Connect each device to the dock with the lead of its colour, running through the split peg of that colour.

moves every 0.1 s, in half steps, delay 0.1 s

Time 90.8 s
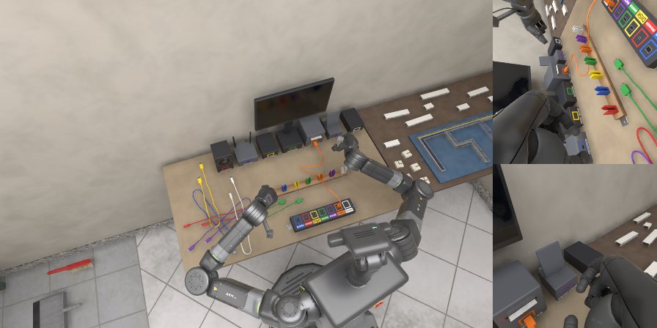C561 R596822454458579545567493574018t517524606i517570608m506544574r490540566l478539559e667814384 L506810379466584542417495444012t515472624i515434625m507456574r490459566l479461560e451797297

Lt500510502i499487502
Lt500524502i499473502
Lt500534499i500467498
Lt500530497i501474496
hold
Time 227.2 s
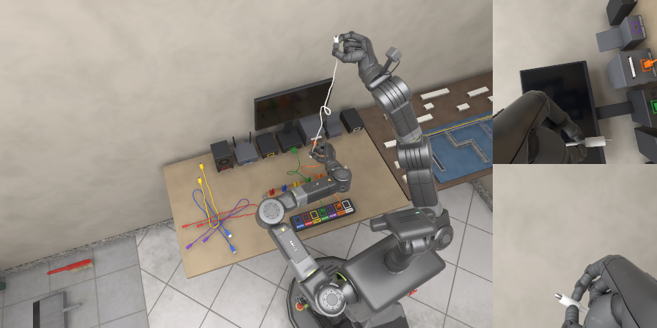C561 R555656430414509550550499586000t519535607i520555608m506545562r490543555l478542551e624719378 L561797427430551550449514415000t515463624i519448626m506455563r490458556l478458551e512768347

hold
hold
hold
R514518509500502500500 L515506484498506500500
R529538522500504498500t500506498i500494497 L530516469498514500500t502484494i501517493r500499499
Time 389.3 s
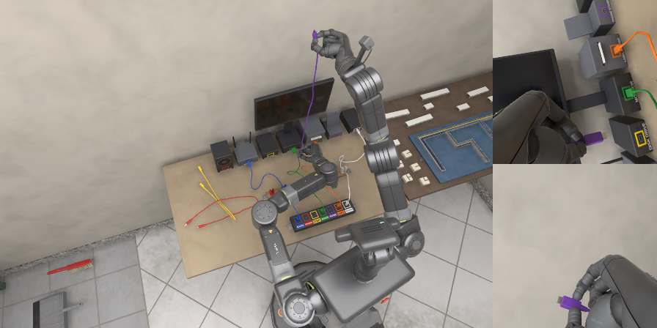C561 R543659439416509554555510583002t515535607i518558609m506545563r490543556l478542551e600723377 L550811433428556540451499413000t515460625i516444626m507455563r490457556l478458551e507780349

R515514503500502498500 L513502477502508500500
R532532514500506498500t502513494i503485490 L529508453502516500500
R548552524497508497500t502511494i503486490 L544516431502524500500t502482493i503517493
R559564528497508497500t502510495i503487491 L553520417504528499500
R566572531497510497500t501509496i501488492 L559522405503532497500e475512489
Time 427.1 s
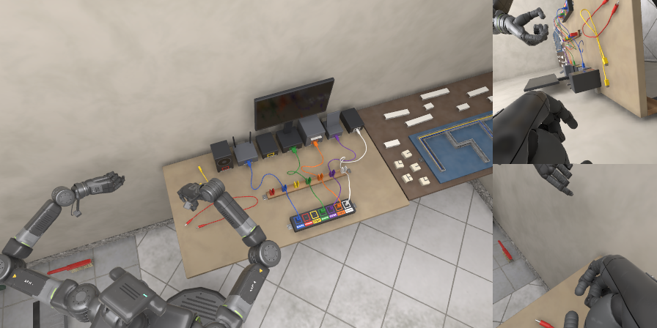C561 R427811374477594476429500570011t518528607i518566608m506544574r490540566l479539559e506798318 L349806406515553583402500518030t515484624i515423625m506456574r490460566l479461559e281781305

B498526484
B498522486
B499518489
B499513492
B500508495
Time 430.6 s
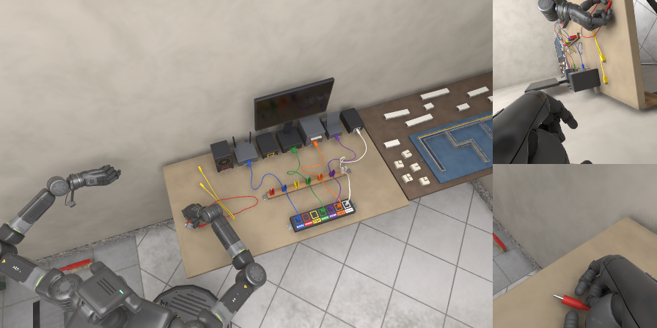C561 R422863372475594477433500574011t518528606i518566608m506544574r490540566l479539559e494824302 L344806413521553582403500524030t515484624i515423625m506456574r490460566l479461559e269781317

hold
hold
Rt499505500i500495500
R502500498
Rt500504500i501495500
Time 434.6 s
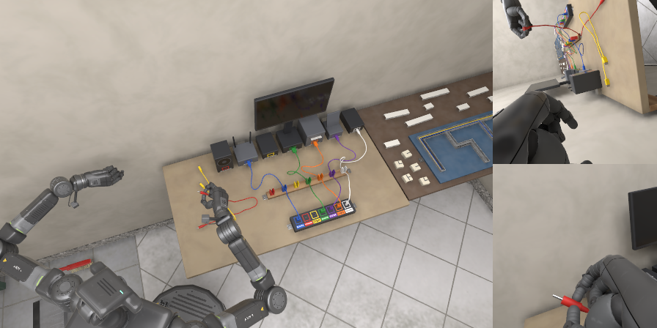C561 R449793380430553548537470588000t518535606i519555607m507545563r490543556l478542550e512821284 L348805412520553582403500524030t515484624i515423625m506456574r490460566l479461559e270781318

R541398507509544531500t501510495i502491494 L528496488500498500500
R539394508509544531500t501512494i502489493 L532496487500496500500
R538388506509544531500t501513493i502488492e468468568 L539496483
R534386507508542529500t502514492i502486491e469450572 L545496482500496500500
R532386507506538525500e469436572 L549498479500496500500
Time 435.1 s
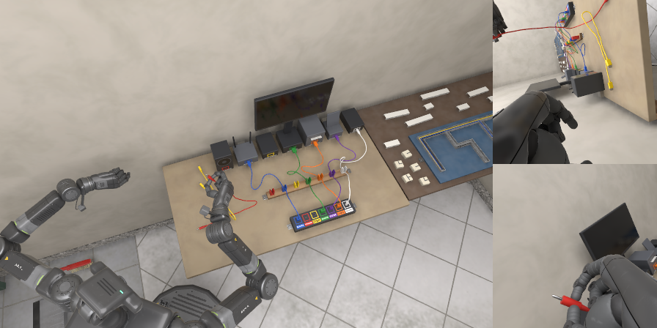C561 R460765384444530577575479563000t518536606i520555608m507545563r490543556l478542550e504819296 L356805409518553583402500521030t515484624i515423625m506456574r490460566l479461559e271781320

R530384506506536525500t502513493i502488492e464426571 L555498478500496500500
R528384504507534523500t501508496i501492495e466418567 L558496475500494500500
R526384505507532521500t501510495i502491494e466410559 L560494475500494500500
R525384503507530521500t501506497i501494497e466402549 L560494475502494500500
R525384503507530521500e464398541 L560494475502494500500
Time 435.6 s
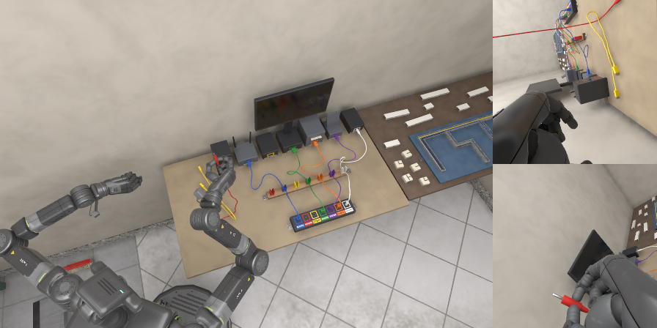C561 R468734387466516593593495535000t518535606i519555608m507545563r490543556l478542550e496799314 L370805403514553583401500517030t515484624i515423625m506456574r490460566l479461559e274783327

R521400502504526518500e473404526 L554496476500496500500
R517422502503520514500t501508496i502492495e492416508 L541496481500496500500
R512448499504514509500t501506497i502493496e498444500 L526496486
R507478496i501494496e502476498 L512498491
Re498496500
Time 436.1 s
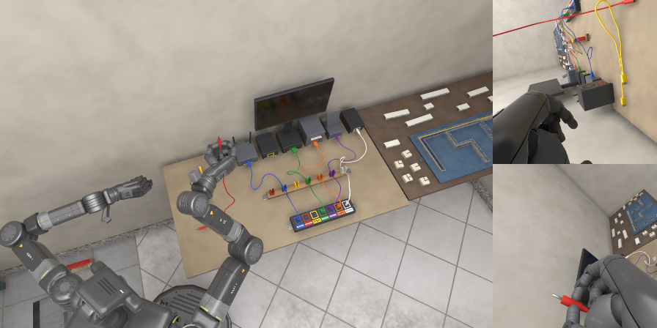C561 R473713388482509598598507517000t518535606i520555608m507545563r490543556l478542550e491776319 L381804399511553584401500513030t515484624i515423625m506456574r490460566l479461559e280785335

hold
hold
hold
hold
R503498495 L502496498
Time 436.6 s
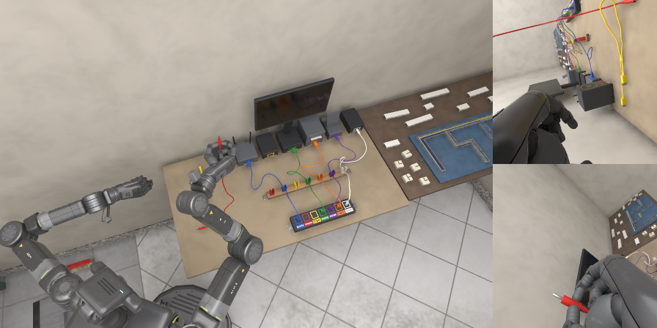C561 R473713388482509598598507517000t518535606i519555608m507545563r490543556l478542550e491776319 L381804399511553584401500513030t515484624i515423625m506456574r490460566l479461559e280785335

hold
hold
hold
hold
R482492483502500498500 L527496484500498500500
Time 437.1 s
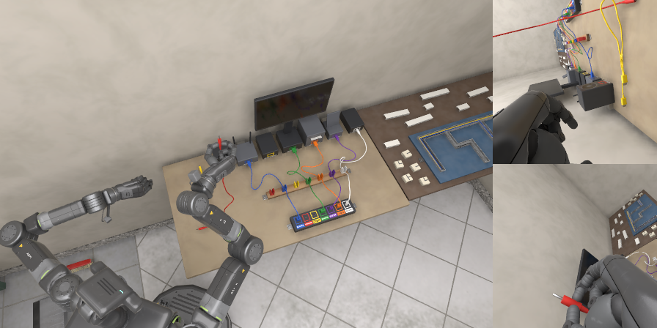C561 R473713388482509598598507517000t518535606i519555608m507545563r490543556l478542550e491776319 L381804399511553584401500513030t515484624i515423625m506456574r490460566l479461559e280785335

R461484472501498494500e500474498 L554496468500494500500
R445476463502496491500e501460496 L578496454500492500500
R446470461502496491500i501493496e499452494 L587494448500490500500
R459466472i501494497e496446493 L583492451500490500500
R478460482e496454493 L571492460502492500500
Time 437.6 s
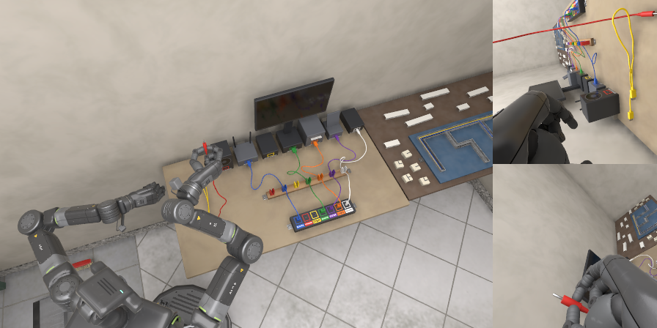C561 R461708381481508598598501519000t518535606i519555608m507545563r490543556l478542550e490769319 L397804389506553584400500507030t515484624i515423625m506456574r490460566l479461559e292789346

R492462492500500498500e493464495 L556496467502494500500
R497460495e500464492 L549496471500494500500
R499462496e505460485 L547498471
R501460496e501460485 L547496471500496500500
R503462495 L547496471500494500500
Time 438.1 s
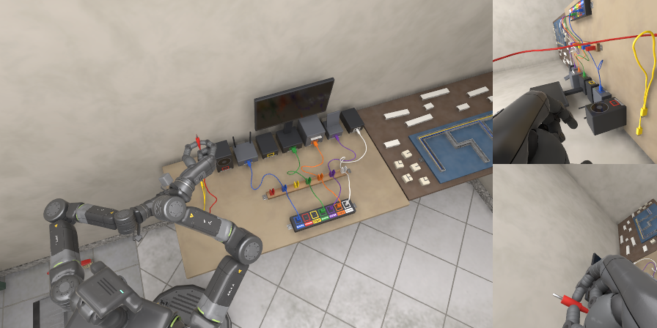C561 R459698380481509598598500519000t518535606i519555608m507545563r490543556l478542550e489757316 L411803382502553585400500502030t515484624i515423625m506456574r490460566l479461559e311791358

R501460496 L547494471500494500500
R499456496e494464489 L551494470500494500500e575492523
R499452496e498454480 L556496467500494500500
R501434496e494438471 L576494457502492500500
R501416496e481428467 L596496444500490502500
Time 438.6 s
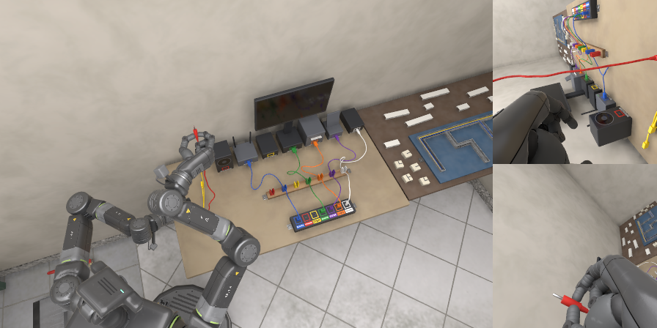C561 R459687380481509598598500519000t518535606i519555608m507545563r490543556l478542550e488747313 L425802374497553585400500496030t515484624i515423625m506456574r490460566l479461559e331791365

R501406496t500506497i501493496e463428471 L609494437500488500500
R501402494t500508497i502491495e451430474 L613492434500488500500
R499404496t500510496i502490494e445434471 L609494435500488500500
R497406497t501511495i502489493 L603494438500490500500e630458459
R497422497502500500500t501513493i502487492 L585494449502492500500e598438462
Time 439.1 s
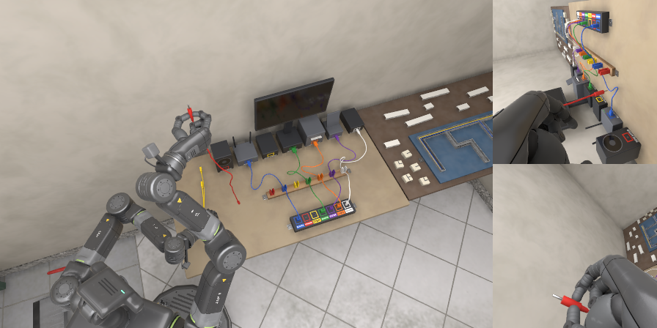C561 R460662380480509598598500520000t518535606i519555608m507545563r490543556l478542550e477728305 L453802358487553583401499484030t515484624i515423625m506456574r490460566l479461559e371788362

R495442495t502514492i503486490 L559494462502494500500e566436467
R496470499i501486490 L530496479e535464480
L509498494e509486494
R497498503
hold
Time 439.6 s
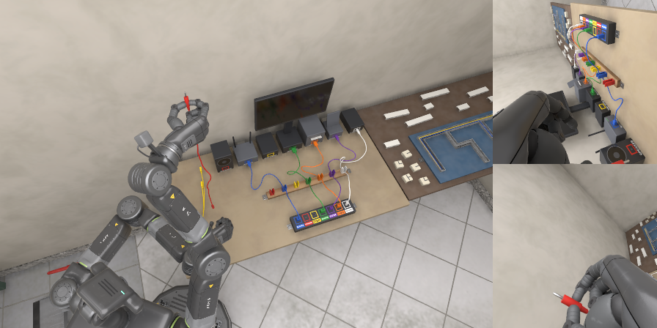C561 R460653379480508598598500520000t518536606i519555608m507545563r490543556l478542550e467719300 L464801351483553583402499481030t515484624i515423625m506456574r490460566l479461559e387777354

R495498497
L497496497
hold
hold
R494498499
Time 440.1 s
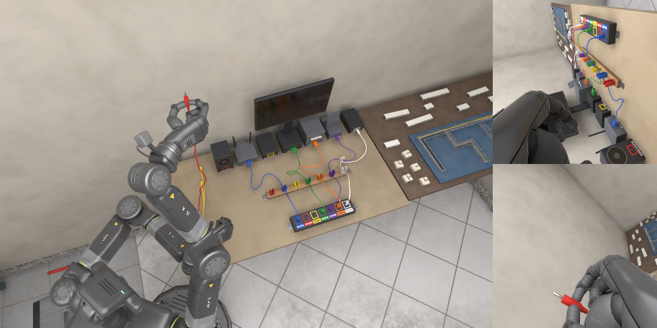C561 R460653379480508598598500520000t518536606i519555608m507545563r490543556l478542550e467719300 L464801351484553583402500481030t515484624i515423625m506456574r490460566l479461559e387777355

R492498500 L496498501
hold
hold
hold
hold
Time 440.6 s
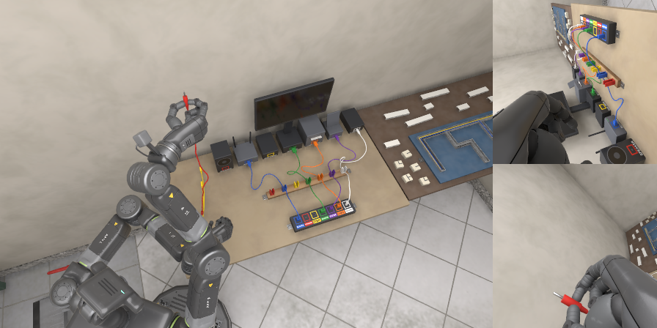C561 R459653380480508598598500520000t518536606i519555608m507545563r490543556l478542550e467719300 L464801352484553583402500481030t515484624i515423625m506456574r490460566l479461559e387777355

hold
hold
hold
hold
hold
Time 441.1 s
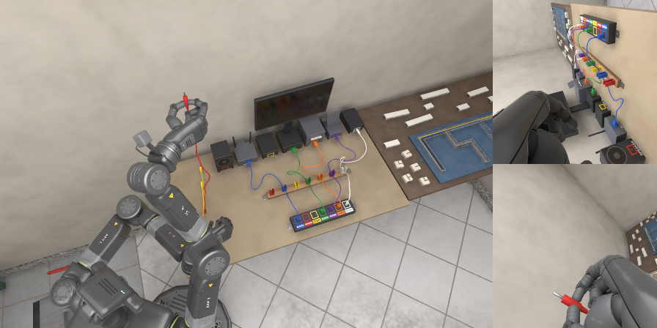C561 R459653380480508598598500520000t518536606i519555608m507545563r490543556l478542550e467719300 L464801352484553583402500481030t515484624i515423625m506456574r490460566l479461559e387777355

hold
hold
hold
hold
hold
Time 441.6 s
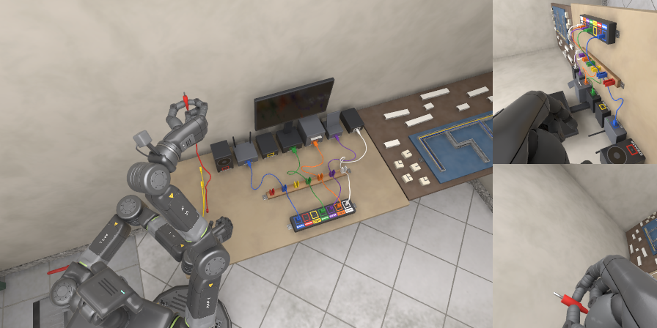C561 R459653380480508598598500520000t518536606i519555608m507545563r490543556l478542550e467719300 L464801352484553583402500481030t515484624i515423625m506456574r490460566l479461559e387777355

hold
hold
hold
hold
hold
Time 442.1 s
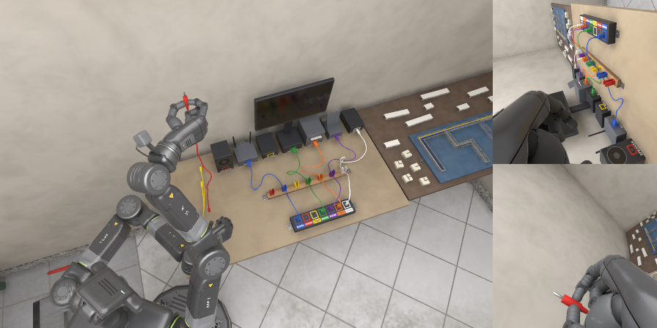C561 R459653380480508598598500520000t518536606i519555608m507545563r490543556l478542550e467719300 L464801352484553583402500481030t515484624i515423625m506456574r490460566l479461559e387777355

hold
hold
hold
hold
hold
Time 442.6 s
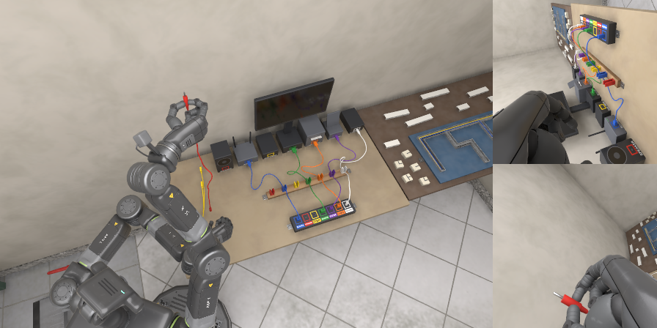C561 R459653380480508598598500520000t518536606i519555608m507545563r490543556l478542550e467719300 L464801352484553583402500481030t515484624i515423625m506456574r490460566l479461559e387777355

hold
hold
hold
hold
hold
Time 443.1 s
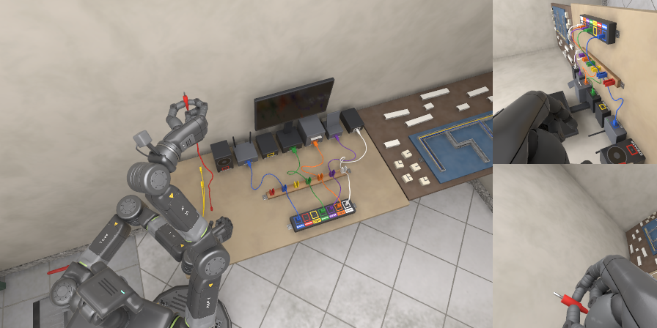C561 R459653380480508598598500520000t518536606i519555608m507545563r490543556l478542550e467719300 L464801352484553583402500481030t515484624i515423625m506456574r490460566l479461559e387777355

hold
hold
hold
hold
hold
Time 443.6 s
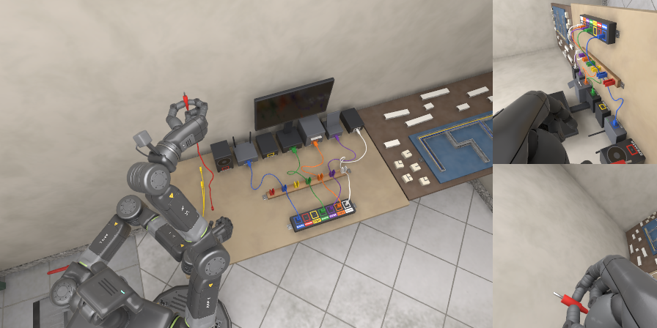C561 R459653380480508598598500520000t518536606i519555608m507545563r490543556l478542550e467719300 L464801352484553583402500481030t515484624i515423625m506456574r490460566l479461559e387777355

hold
hold
hold
hold
hold
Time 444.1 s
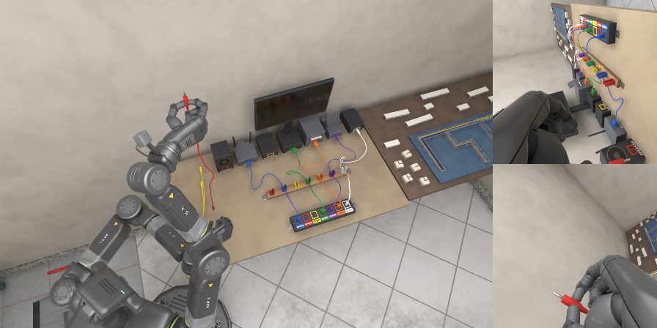C561 R459653380480508598598500520000t518536606i519555608m507545563r490543556l478542550e467719300 L464801352484553583402500481030t515484624i515423625m506456574r490460566l479461559e387777355

hold
hold
hold
hold
hold
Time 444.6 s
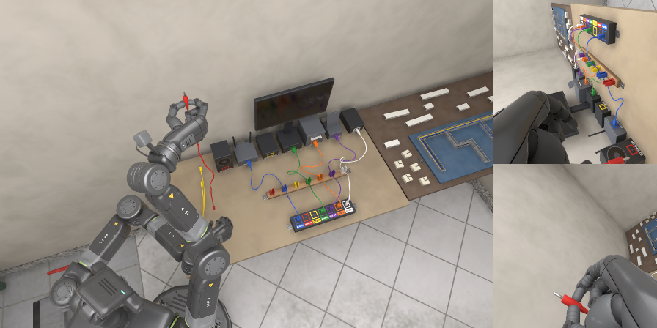C561 R459653380480508598598500520000t518536606i519555608m507545563r490543556l478542550e467719300 L464801352484553583402500481030t515484624i515423625m506456574r490460566l479461559e387777355

hold
hold
hold
hold
hold
hold
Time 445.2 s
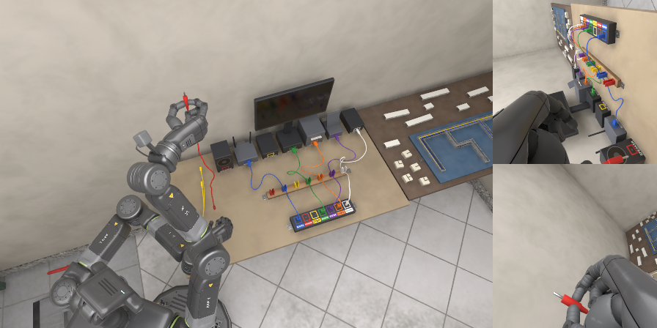C561 R459653380480508598598500520000t518536606i519555608m507545563r490543556l478542550e467719300 L464801352484553583402500481030t515484624i515423625m506456574r490460566l479461559e387777355

hold
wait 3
Rt500513493
L495502505t500496500i500503500
L485516524500500502500t500495500i500504500e480492511
L475532546503500503500i500504500
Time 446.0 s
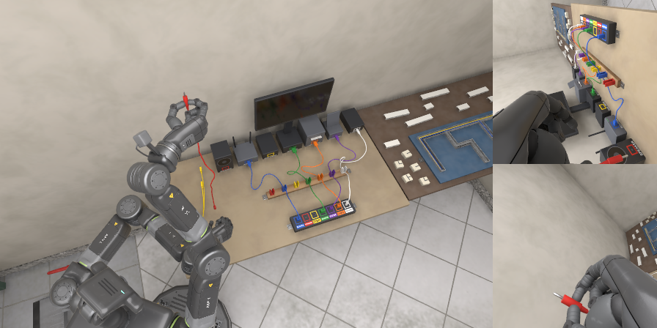C561 R459653380480508598598500520000t518536606i519555608m507545563r490543556l478542550e467719300 L464801352484553583402500481029t515484624i515424625m506456574r490460566l479461559e386777355

L469540566503500505500t500496500i500504500
L469540574503500505500
L476526567t500496500i500505500
L486512546t500502500i499500500
L492502520t500499500i500502500
